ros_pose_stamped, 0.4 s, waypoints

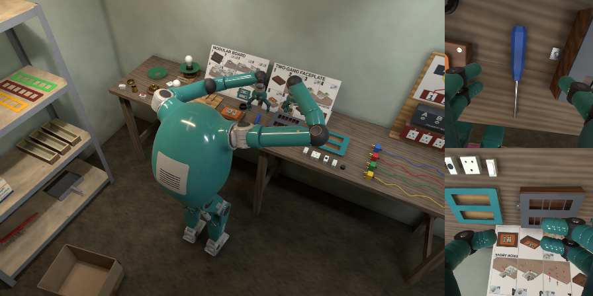R 407 -360 1083, 29 -9 -95, -5 99 -11, 45, tips 0 -32 130, 12 31 130, -12 30 131. L 513 -101 919, 2 -2 -100, 19 -98 2, 90, tips 0 56 146, 12 -51 147, -12 -51 147. Base. Camera -872 -680 2171, 58 35 -73, 51 -86 0
right_pose: {position: {x: 0.4074, y: -0.3603, z: 1.0830}, orientation: {x: -0.034, y: 0.987, z: -0.050, w: 0.147}}
right_gripper: {position: 0.0453}
right_thumb: {thumb_x: 0.0000, thumb_y: -0.0319, thumb_z: 0.1297}
right_index: {index_x: 0.0115, index_y: 0.0307, index_z: 0.1304}
right_middle: {middle_x: -0.0115, middle_y: 0.0303, middle_z: 0.1309}
left_pose: {position: {x: 0.5133, y: -0.1012, z: 0.9193}, orientation: {x: 0.995, y: 0.097, z: 0.011, w: 0.011}}
left_gripper: {position: 0.0897}
left_thumb: {thumb_x: 0.0000, thumb_y: 0.0561, thumb_z: 0.1456}
left_index: {index_x: 0.0115, index_y: -0.0506, index_z: 0.1468}
left_middle: {middle_x: -0.0115, middle_y: -0.0506, middle_z: 0.1468}
base: {forward: 0.0000, left: 0.0000, turn_left: 0.000}

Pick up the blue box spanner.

right_pose: {position: {x: 0.4074, y: -0.3601, z: 1.0831}, orientation: {x: -0.034, y: 0.987, z: -0.050, w: 0.147}}
right_gripper: {position: 0.0452}
right_thumb: {thumb_x: 0.0000, thumb_y: -0.0318, thumb_z: 0.1298}
right_index: {index_x: 0.0115, index_y: 0.0308, index_z: 0.1303}
right_middle: {middle_x: -0.0115, middle_y: 0.0306, middle_z: 0.1310}
left_pose: {position: {x: 0.5115, y: -0.1011, z: 0.8875}, orientation: {x: 0.995, y: 0.096, z: 0.007, w: 0.004}}
left_gripper: {position: 0.0616}
left_thumb: {thumb_x: 0.0000, thumb_y: 0.0438, thumb_z: 0.1455}
left_index: {index_x: 0.0115, index_y: -0.0332, index_z: 0.1466}
left_middle: {middle_x: -0.0115, middle_y: -0.0332, middle_z: 0.1466}
